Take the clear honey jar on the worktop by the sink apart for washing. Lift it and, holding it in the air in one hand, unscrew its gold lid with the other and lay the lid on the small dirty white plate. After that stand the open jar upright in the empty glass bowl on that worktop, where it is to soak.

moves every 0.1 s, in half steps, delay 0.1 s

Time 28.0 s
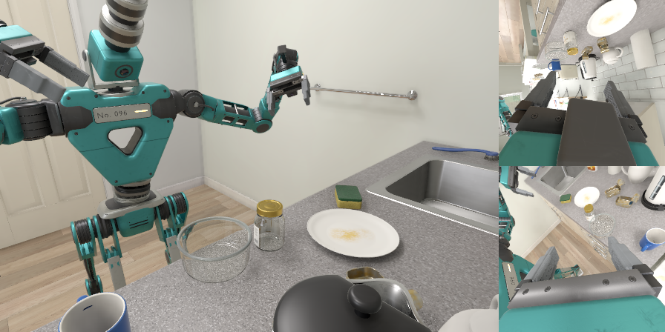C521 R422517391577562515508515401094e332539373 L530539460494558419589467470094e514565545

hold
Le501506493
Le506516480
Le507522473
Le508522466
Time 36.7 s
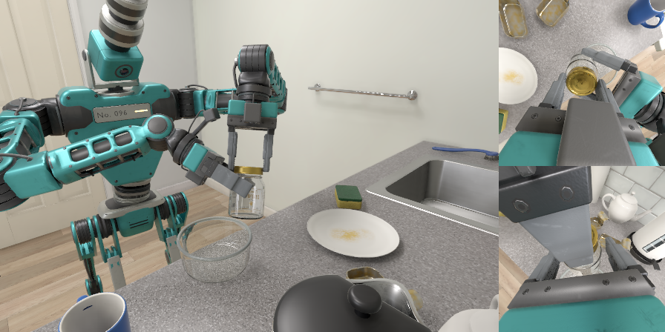C521 R502567385584547473491463408080e388558377 L501558389492593464400492503058e519535475

R499500501500500500460
R499498499500500500460
R499500499500500500490 L500500500500498500500
R499500499500502500490 L501500501501490504500
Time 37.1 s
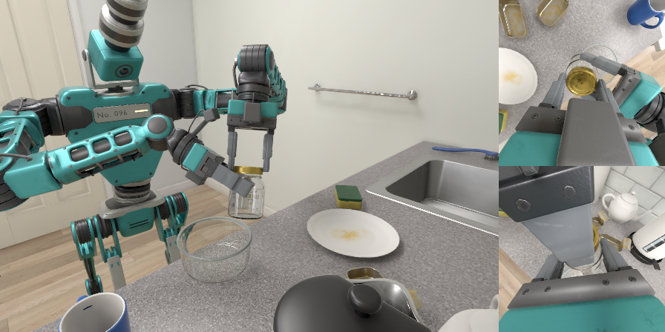C521 R502567385584547473491463408068e388558377 L501558389492593463400492503058e519535475

R500500500500502500490 L501498501503478508500
L501498501504458516500
R499498499 L500498500504442521500
L500498500506426528500
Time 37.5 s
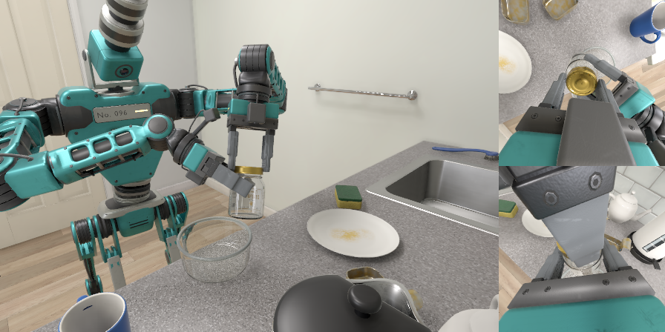C521 R502567385584547473491463408068e388558377 L501558389492593464404483479058e519535475

L501498501507412535500
L501500501509406537500
L501500501509406537500
L501498501509406537500
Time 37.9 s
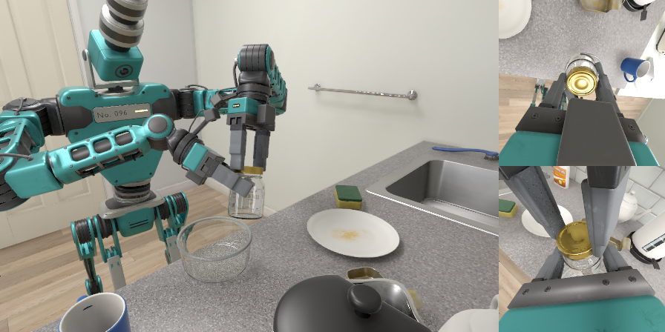C521 R502567385584547472491463408068e388558377 L501558389492593463443465425058e519535475

L501498501509404537500
L501498501509404537500
L501500501509406537500
L501500501509406537500
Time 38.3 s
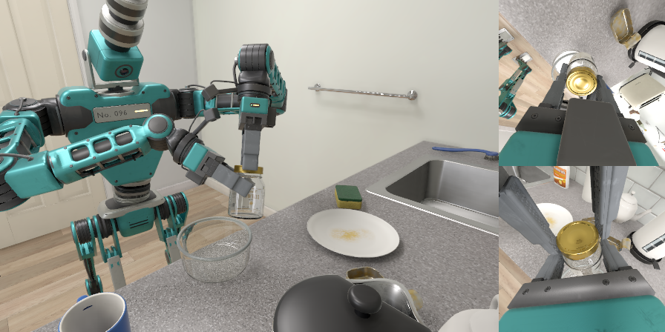C521 R502567385584547473491463408068e388558377 L501558389492593463517465408058e519536475

L501498501509404537500
L501498501509404537500
L501498501509404537500
L501500501509404537500
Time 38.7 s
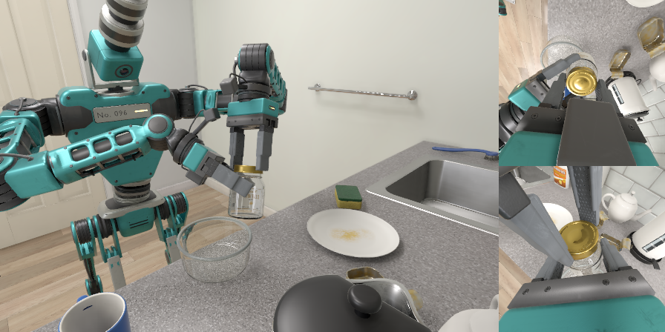C521 R502567385584547473491463408068e388558377 L501558389492593463581485444058e519536475

L501500501509406537500
L501500501509406537500e501494504
L501500501509406537500
L501498501509404537500
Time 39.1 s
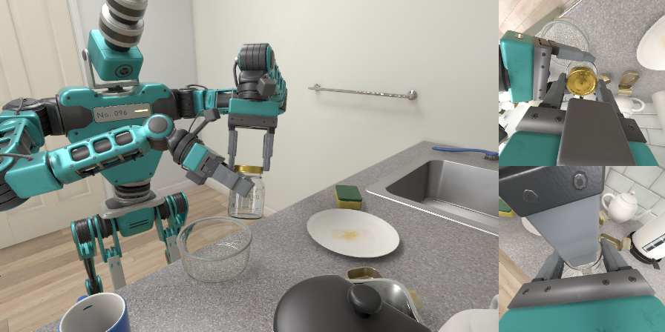C521 R502567385584547473491463408068e388558377 L501558389492593463598513511058e519535475

L501500501509404537500
L501500501509406537500
L501498501509406537500
L501498501509404537500
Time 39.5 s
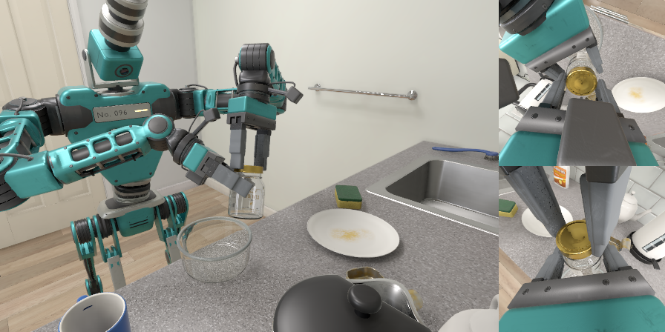C521 R502567385584547473491463408068e388558377 L501558389491593463560534573058e519535475

L500498500509404537500
L500498503509404537500
L500498503507408535500
L501498501507424530500
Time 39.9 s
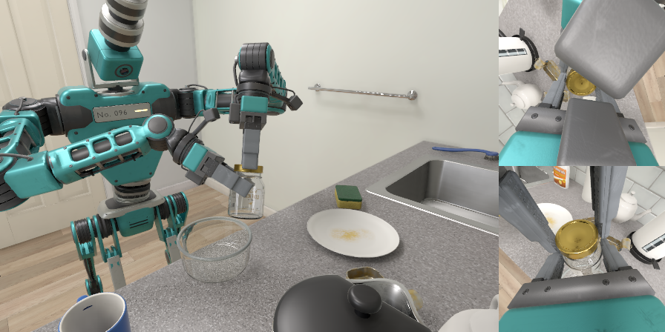C521 R502567385584547473491463408068e388558377 L501557389492593463486535592058e519535475

L501498501506444523500
L499494501501468513500
L500494503
hold
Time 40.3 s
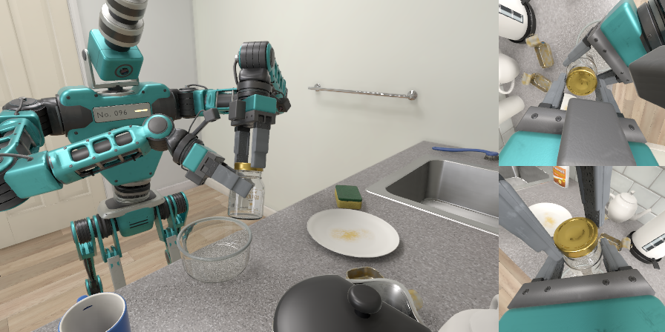C521 R502567385584547472490463408068e388558377 L501556389492592463450529582058e519535476

hold
hold
L501490504
L506484508
L525490517
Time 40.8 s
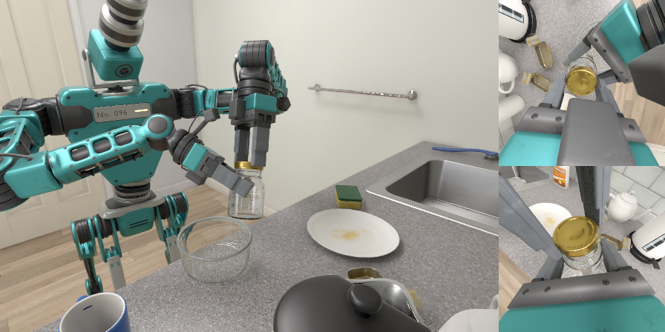C521 R502567385584547472491463408068e388558377 L501556390492592463450529582058e520535476

L547504524503500500500
L565526525507500499500
L576544522511500497500
R499500499501500499500 L581556524514500497500
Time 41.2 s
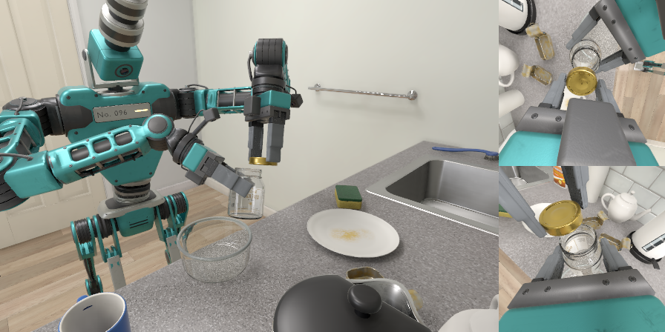C521 R502567385584547472490463408068e388558377 L510557394492593465450527583058e521535480

R494502497504500499500 L581558524517500497500
R486502497508500497500 L579558522518500496500
R480502494513500496500 L576558522520500494500
R476506490517500494500 L578556524520500494500
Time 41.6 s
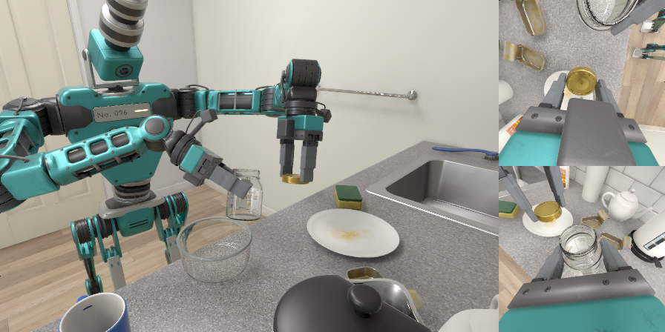C521 R500567384584547474490466406068e386559376 L528569399494597477451517585058e522539481

R475506492518500496500 L579556522517500494500
R473506490518502496500 L575562521517500494500
R473506493518502496500 L569566521517500494500
R475506492518500496500e466506492 L557574517516500496500
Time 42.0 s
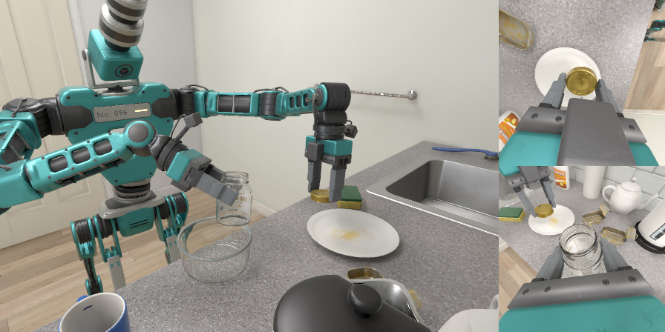C521 R495569382586547480489480403068e379562374 L545582404497600491452507587058e520541477

R475506492518500496500 L544576513511500497500
R475506492518502496500 L525568506506500497500
R479504493517502497500 L510552501
R484502496511500497500 L501536501
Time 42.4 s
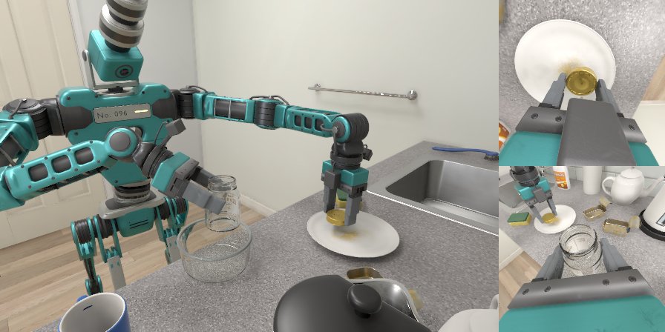C521 R489570380587547486487494401068e372564373 L555598407499600500452500588058e517546470

R490502496 L500522500
R496500499503500500500
L499502499
hold
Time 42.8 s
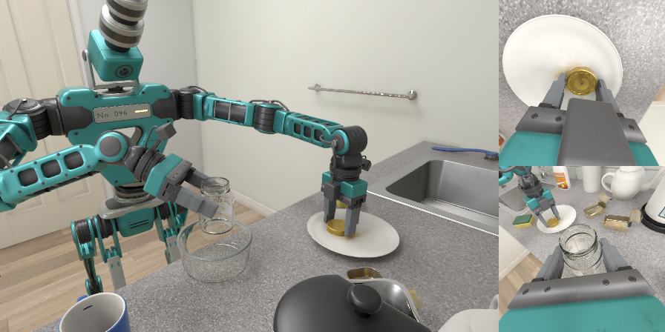C521 R487571380588547489487500401068e369565373 L555604407500600500452500588058e517548470

hold
R500500500 L500502500500498500518
hold
L500502500500500500500
hold
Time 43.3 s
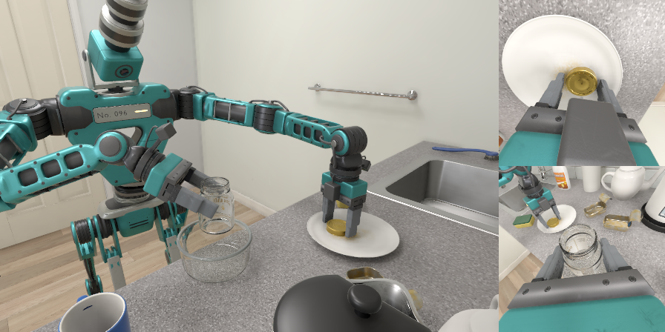C521 R487571380587547489487500401068e369565373 L555604407500600500451500587069e517548470

hold
hold
R500506500 L500492500
R500520500 L500480500
R500536500 L499464501496500496500
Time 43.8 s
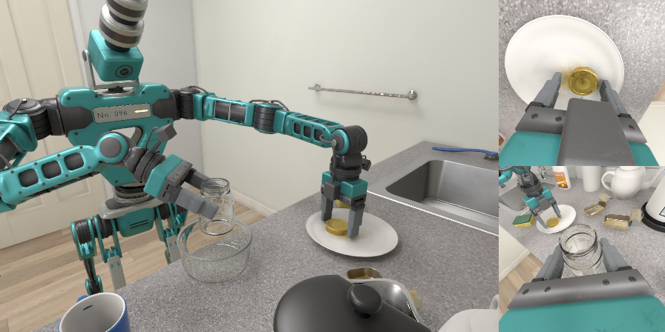C521 R487572380587547489487500401068e369565373 L555603407500600500451500587076e517548470

R500552500 L497452503489500489500
R500558500 L494446508483500483500
R499560501 L489448511479500479500
R499550501 L484454516479500476500
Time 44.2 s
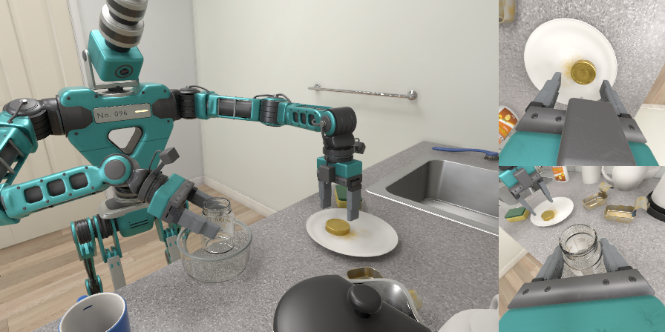C521 R487583380588547489487500401068e368571375 L554592408510599490452513587076e522545480

R500534500 L483456517476500476500
R500522500 L479458518476500476500e516488575
R499518501 L476460521477500477500
R499512501e497500500 L477466517480502480500
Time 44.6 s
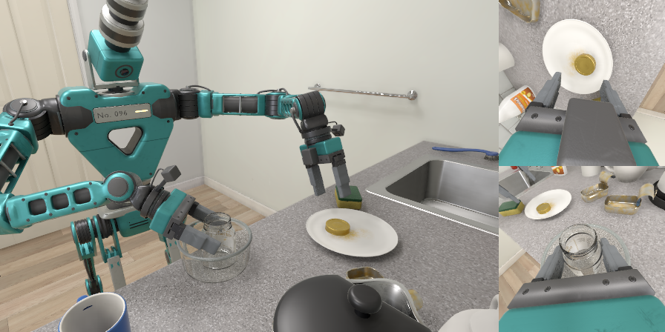C521 R487591380587547489487500401068e366575377 L550583412528592473456537582076e526543498

L484474513484502484500
L490486507491500492500
L496494504497500497500
hold
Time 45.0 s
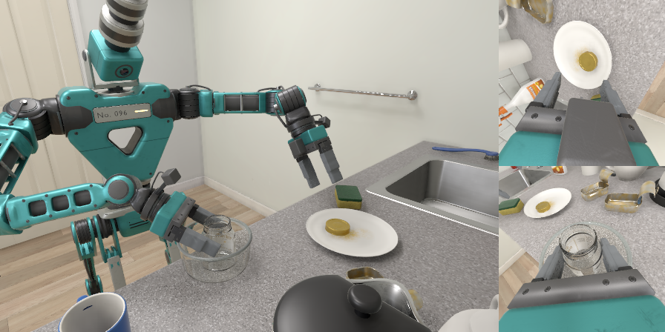C521 R487592380588547489487500401068e366575377 L547578415537586464461549578076e527543507

L500500500
hold
R500500500500500500510
R500500500500500500508
hold
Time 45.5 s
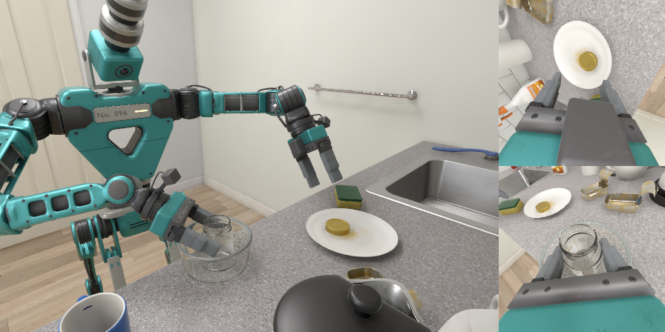C521 R487592380588547489487500401071e366575377 L547578415537586464461549578076e527543507

hold
R497498500
R492490500
R484478501
R475466503
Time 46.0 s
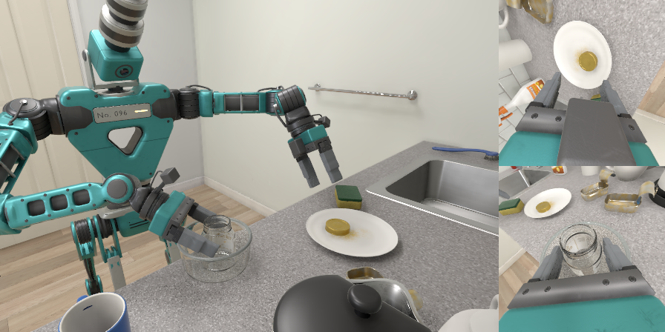C521 R486591380588547489487500401076e365575377 L547578415537586464461549578076e527543507

R462452504500500506500
R449444506501500510500
R445444507501500513500
R448448507501500513500
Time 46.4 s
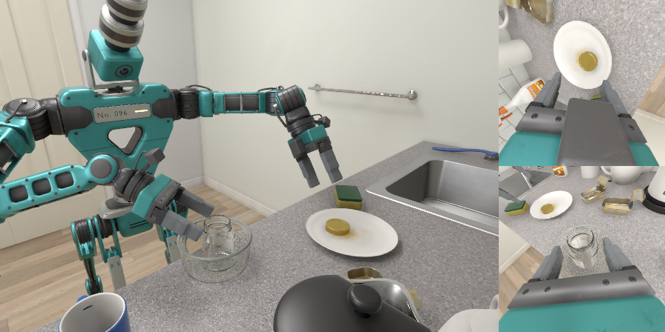C521 R478581381586550489487500401076e360569374 L547578415537586464461549578076e527543507

R458460506501498510500
R470474504501498507500
R486486503501500504500
R496496501
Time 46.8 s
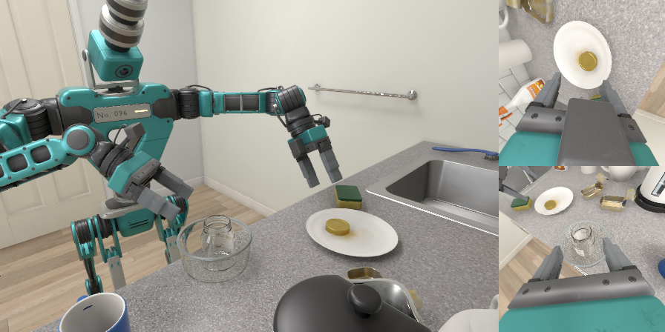C521 R468572382582556490488500401076e354562371 L547578415537586464461549578076e527543507

hold
hold
hold
hold
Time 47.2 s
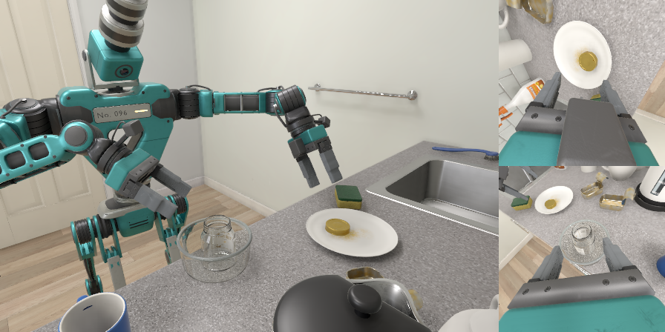C521 R468572382581557490487500401076e354562371 L547578415537586464461549578076e527543507

hold
hold
hold
hold
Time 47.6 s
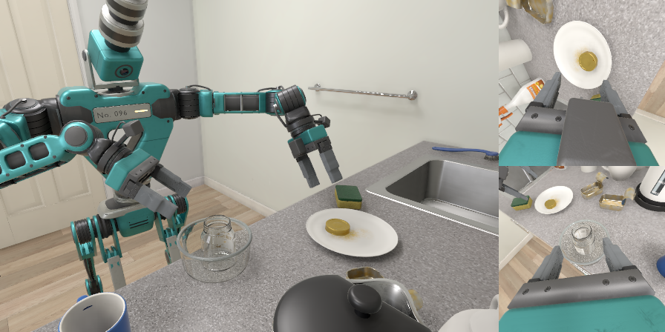C521 R468572382581557490487500401076e354562371 L547578415537586464461549578076e527543507

done
